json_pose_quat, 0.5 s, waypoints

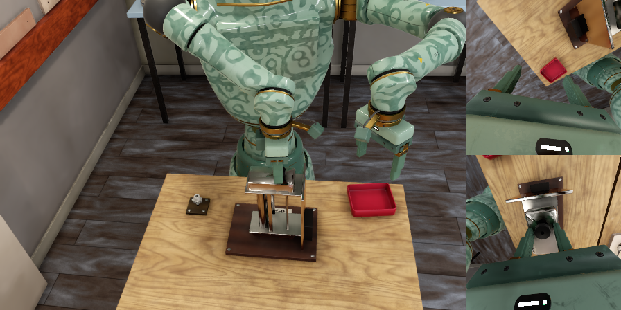R 516 -28 230, 0 1 -100, 99 -13 0, 39. L 561 182 269, 1 0 -100, -87 -50 -1, 84. Camera 1248 -109 955, -74 -2 -67, 6 99 -10
{"right": {"position": [0.516, -0.028, 0.230], "rotation": [0.002, -0.752, -0.659, -0.003], "gripper": 0.039}, "left": {"position": [0.561, 0.182, 0.269], "rotation": [0.003, -0.866, 0.500, -0.002], "gripper": 0.084}}

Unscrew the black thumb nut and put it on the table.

{"right": {"position": [0.515, -0.028, 0.230], "rotation": [0.003, -0.684, -0.729, -0.005], "gripper": 0.019}, "left": {"position": [0.562, 0.182, 0.269]}}
